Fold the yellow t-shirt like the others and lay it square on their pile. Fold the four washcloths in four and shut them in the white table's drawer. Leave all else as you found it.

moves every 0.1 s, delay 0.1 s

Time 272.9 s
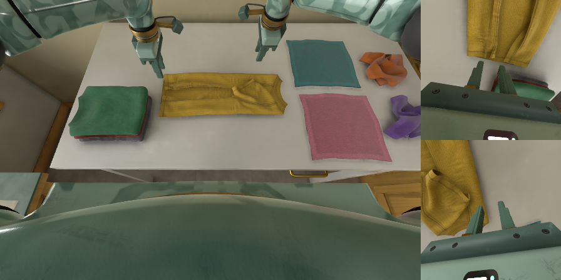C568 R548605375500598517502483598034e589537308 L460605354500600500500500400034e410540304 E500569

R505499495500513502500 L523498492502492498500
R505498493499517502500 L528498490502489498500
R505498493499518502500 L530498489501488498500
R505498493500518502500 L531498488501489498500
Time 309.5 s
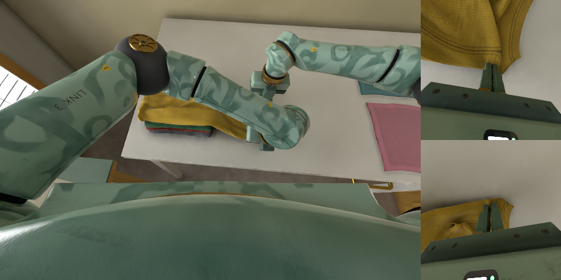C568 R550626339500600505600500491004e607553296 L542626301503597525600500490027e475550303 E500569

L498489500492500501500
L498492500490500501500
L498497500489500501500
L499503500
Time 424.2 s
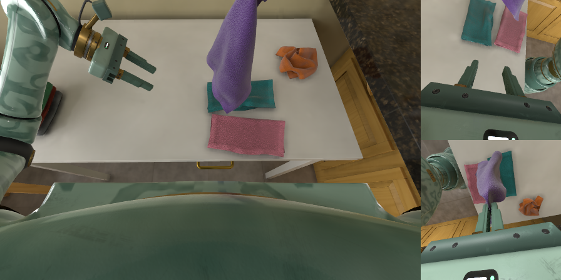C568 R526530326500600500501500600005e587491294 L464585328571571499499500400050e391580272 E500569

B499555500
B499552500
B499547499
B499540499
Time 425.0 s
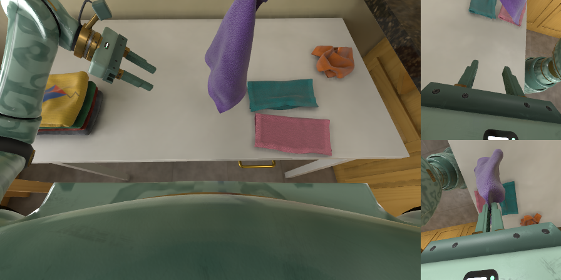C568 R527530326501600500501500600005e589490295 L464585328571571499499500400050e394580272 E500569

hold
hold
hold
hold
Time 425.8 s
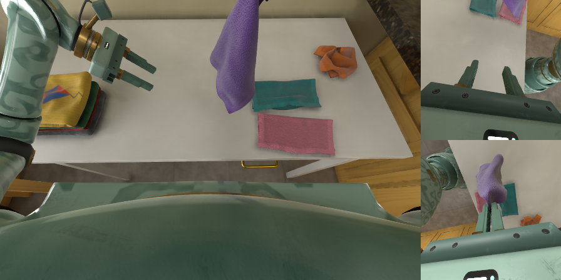C568 R526530326500600500501500600005e589491295 L464585328571571499499500400050e394580272 E500569

hold
hold
hold
hold
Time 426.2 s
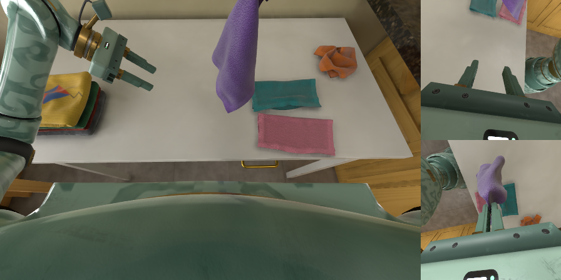C568 R526530326500600500501500600005e590490295 L464585328571571499499500400050e394580272 E500569

hold
hold
hold
hold
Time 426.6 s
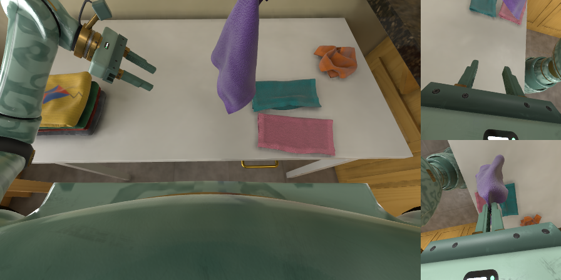C568 R526530326500600500501500600005e590491295 L464585328571571499499500400050e394580272 E500569

hold
hold
hold
hold
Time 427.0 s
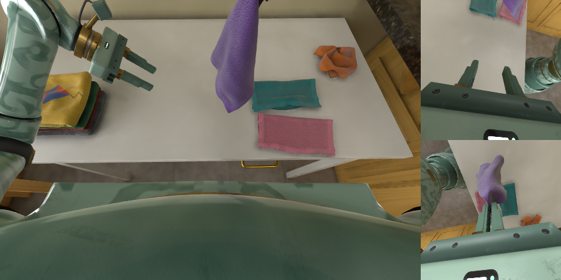C568 R526530326500600500501500600005e590491295 L464585328571571499499500400050e394580272 E500569

hold
hold
hold
hold
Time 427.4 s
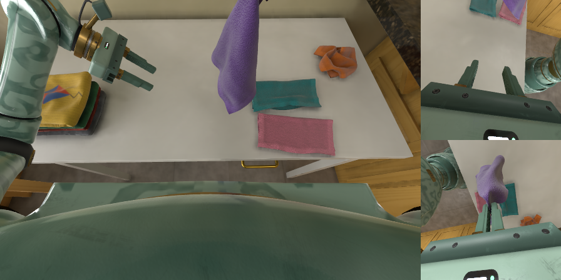C568 R526530326500600500501500600005e590491295 L464585328571571499499500400050e394580272 E500569

hold
hold
hold
hold
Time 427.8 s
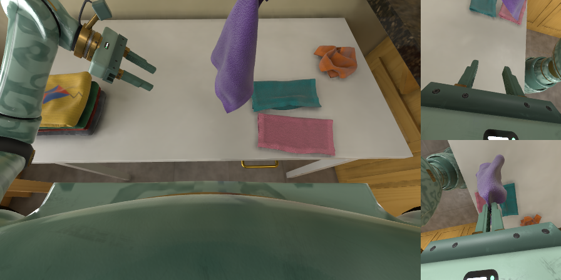C568 R526530326500600500501500600005e590491295 L464585328571571499499500400050e394580272 E500569

hold
hold
hold
hold
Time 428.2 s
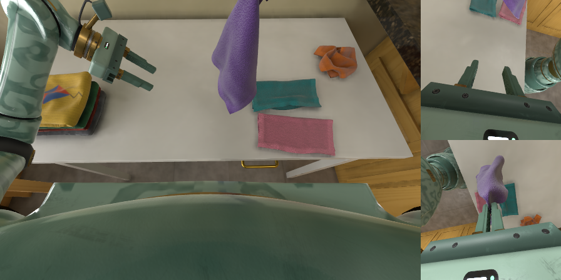C568 R526530326500600500501500600005e590491295 L464585328571571499499500400050e394580272 E500569

hold
hold
hold
hold
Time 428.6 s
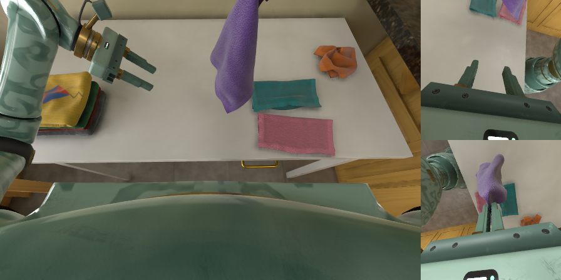C568 R526530326500600500501500600005e590491295 L464585328571571499499500400050e394580272 E500569

hold
hold
hold
hold
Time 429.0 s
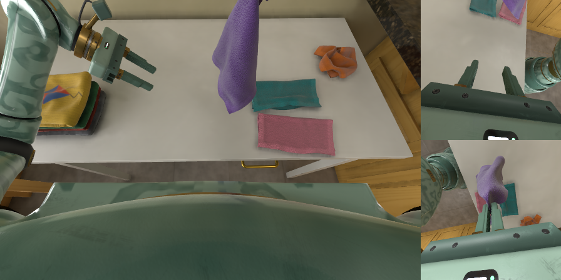C568 R526530326500600500501500600005e590491295 L464585328571571499499500400050e394580272 E500569

hold
hold
hold
hold
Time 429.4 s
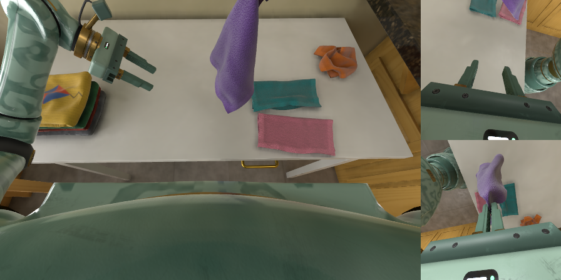C568 R526530326500600500501500600005e590491295 L464585328571571499499500400050e394580272 E500569

hold
hold
hold
hold
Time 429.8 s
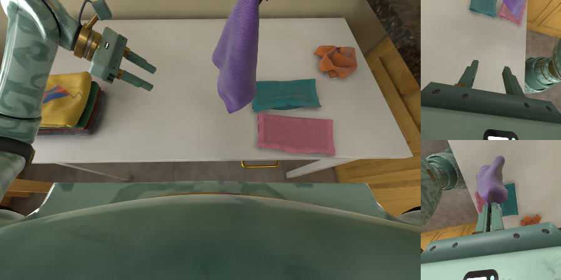C568 R526530326500600500501500600005e590491295 L464585328571571499499500400050e394580272 E500569

hold
hold
hold
hold
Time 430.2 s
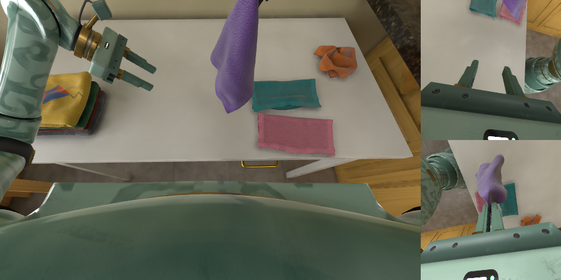C568 R526530326500600500501500600005e590491295 L464585328571571499499500400050e394580272 E500569

hold
hold
R500498499 L503498498498499497493
R500496499 L506496496496497493500
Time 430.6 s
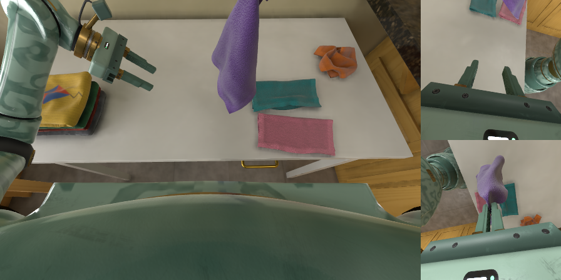C568 R526530326500600500501500600005e589490294 L464585328571570499499500400050e394580272 E500569

R500493499 L509494494494495490500
R500492499 L511493492493494487500
R500492500 L513493491492493486500
R500491500 L514494491492493486500
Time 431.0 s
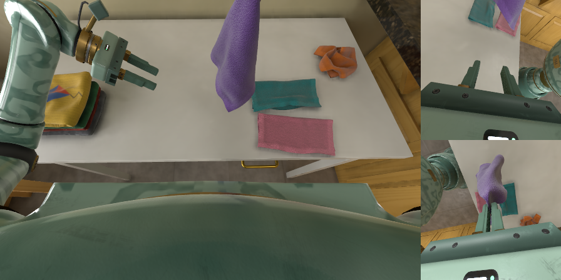C568 R526528326500600500501500600005e589489294 L468583325582558498505490401043e395584267 E500569

R500491500 L516494492492494486500
R500491499 L516495492492494486500
R500491499 L517496491492494486500
R500491499 L518496490492493486500e517521481
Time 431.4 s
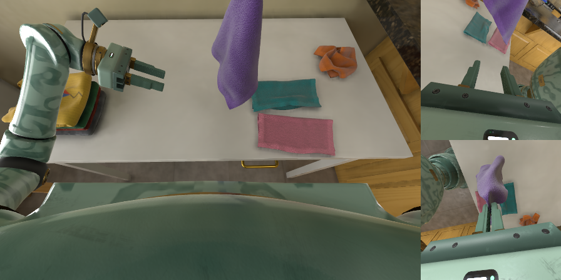C568 R526524326500600500501500600005e588487292 L475580322592540501511476404043e399591260 E500569

R500490500 L518496491492493486500
R501490500 L518496491492494486500
R500490499 L519497491492494486500
R500490499 L521497490492493486500
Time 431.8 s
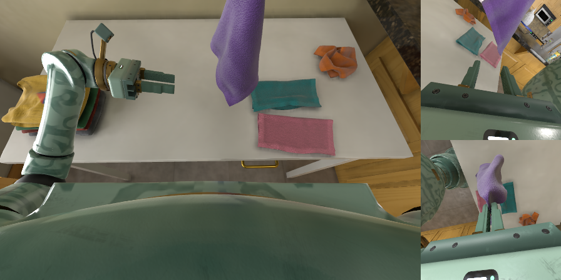C568 R527520326500600500501500600005e586484291 L483579318598521506513462408043e407600252 E500569

R500490499 L522498490492493486500
R500490499 L523500490492494486500
R500489500 L524501489492494486500
R500489500 L525502489492493486500e537514469
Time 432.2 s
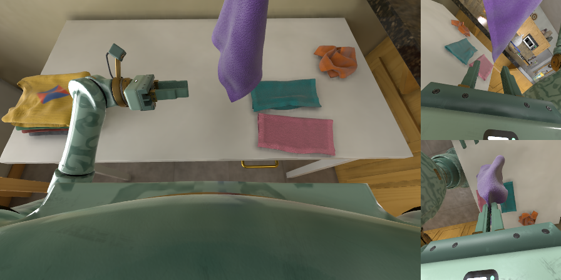C568 R526516326500600500501500600005e585482290 L493578314599501514512449415043e418607241 E500569

R500489499 L526502489492493486500e540511467
R500489499 L525503489492494487500e539507468
R500491500 L520503491494495490500
R500494500 L515502494496497493500
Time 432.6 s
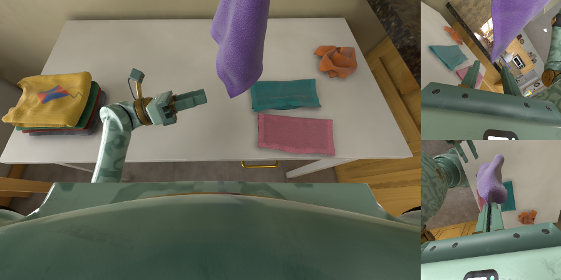C568 R526511326500600500501500600005e583480288 L503580310596484524509437423043e434610228 E500569

L508501497498498496500
L502500499499499499500
R500499499
hold
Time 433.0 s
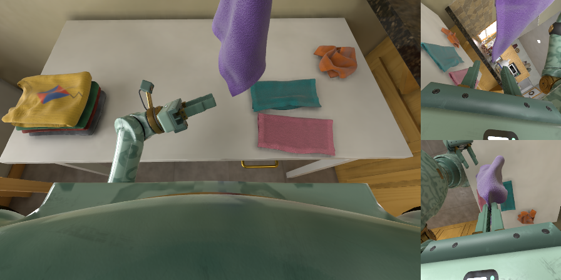C568 R526510326500600500501500600005e583479288 L506580309594480527507434425043e437610225 E500569

hold
hold
hold
hold
L506498501
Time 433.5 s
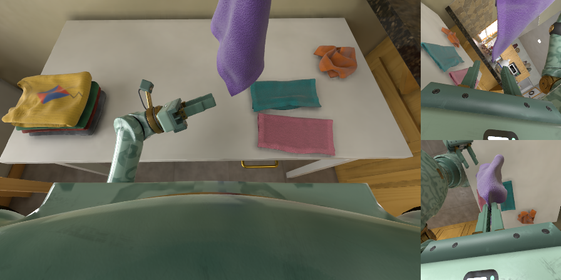C568 R526510326500600500501500600005e583479288 L506580309594480527507434425043e437610225 E500569

L512496502
L518495504
L522494505
L525492505500501500500e520501511
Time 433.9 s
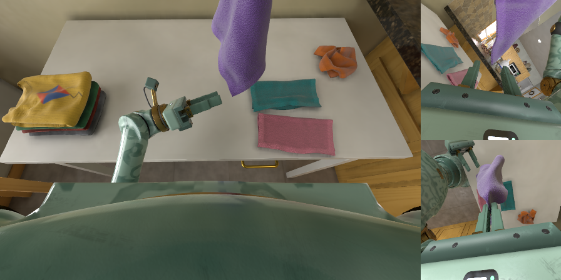C568 R526510326500600500501500600005e583479288 L512579310594480527507434425043e442611228 E500569

L524492505
L519494504
L512496503
L506497501
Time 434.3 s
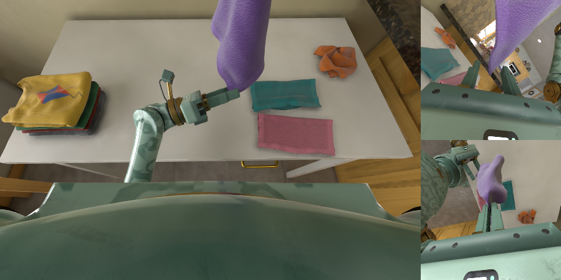C568 R526510326500600500501500600005e583479288 L521576312595480526507434425043e448611232 E500569

L502499500
hold
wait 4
L499500499
hold
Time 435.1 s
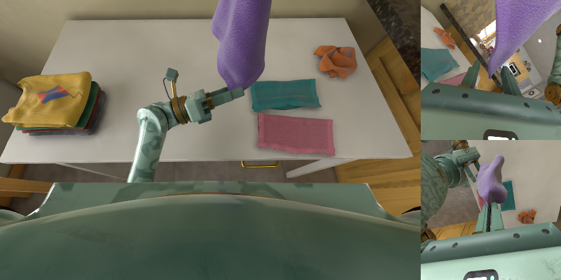C568 R526510326500600500501500600005e583479288 L522576312595480526507434425043e449611232 E500569

hold
hold
L500500500500500500460
L500500500500500500460
L500499500500500500460
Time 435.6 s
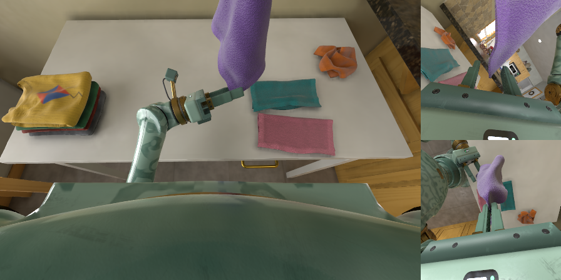C568 R526510326500600500501500600005e583479288 L522576312595480526507434425026e448611232 E500569

L500499499500500500494
hold
hold
hold
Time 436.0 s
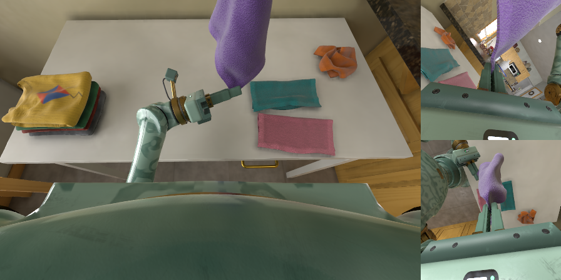C568 R526510326500600500501500600005e583479288 L522576312595480526507434425003e448611232 E500569

L500500500
hold
hold
hold
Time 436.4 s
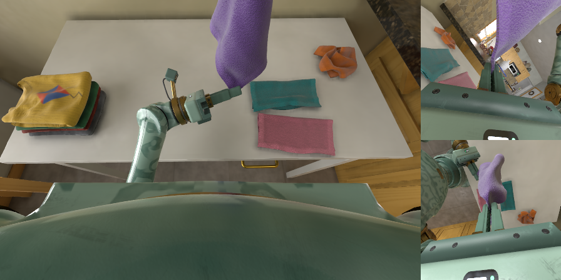C568 R526510326500600500501500600005e583479288 L522576312595480526507434425003e448611232 E500569

hold
hold
hold
hold
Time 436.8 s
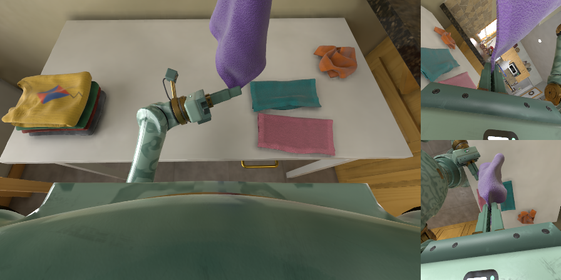C568 R526510326500600500501500600005e583479288 L522576312595480526507434425003e448611232 E500569

hold
hold
hold
hold
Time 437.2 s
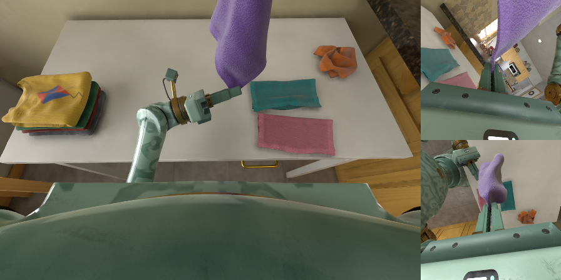C568 R526510326500600500501500600005e583479288 L522576312595480526507434425003e448611232 E500569

hold
hold
hold
hold
hold
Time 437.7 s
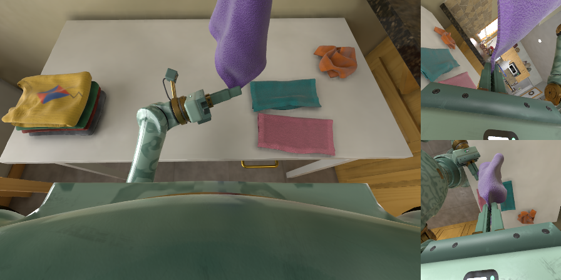C568 R526510326500600500501500600005e583479288 L522576312595480526507434425003e448611232 E500569

hold
hold
hold
hold
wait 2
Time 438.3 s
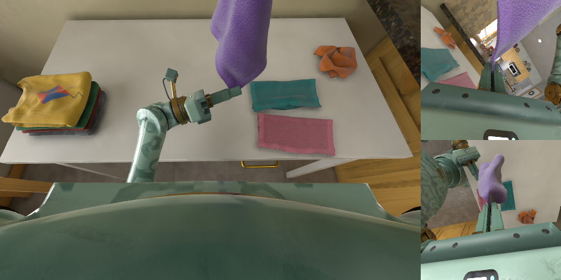C568 R526510326500600500501500600005e583479288 L522576312595480526507434425003e448611232 E500569

hold
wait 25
R501501499 L497498500501501503500
R501502500 L493496500502503507500
R502504500 L489494501503505511500
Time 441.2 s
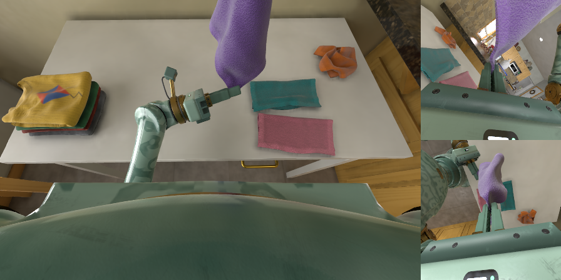C568 R527511326500600500501500600005e583480288 L520575312596484524508436424003e445611235 E500569

R502505500 L487493502504506514500
R502506499501500501500 L486492502505507516500
R503507499 L486490501505507516500e470490539
R503507500 L486489502504507516500e472487539
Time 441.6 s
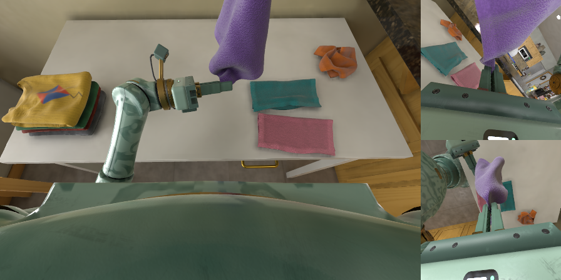C568 R528513326500600501501499600005e586481289 L515572313599505514515444419003e432608250 E500569

R503508500 L486489502504507515500
R503508499 L486489503505507515500
R503509499 L486488503505507515500
R504509499 L487486503505507516500
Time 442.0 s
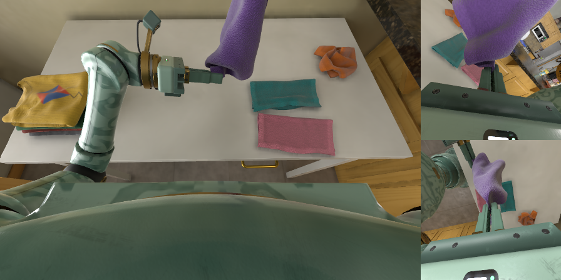C568 R529517326500600501501499600005e588484290 L509568314596527506518453414003e420599268 E500569

R504510499 L486485503505507516500
R503511500 L486484503505507516500
R503512499 L486483504505507515500e486462536
R504512499 L486482505504507515500e489460533
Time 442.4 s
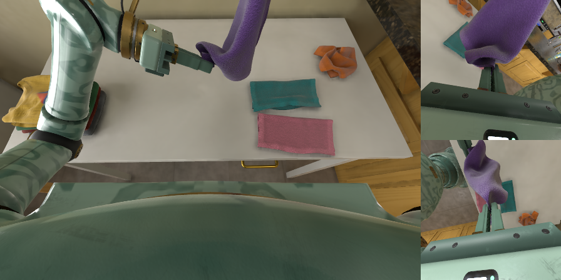C568 R531522326500600500501500600005e591486291 L502561316587549500520464409003e411584284 E500569

R504513499 L487481504504507516500e490456531
R504513500 L487480504505507516500e492454528
R504514499 L486481505505507516500e494455524
R503514499 L486482505505507516500
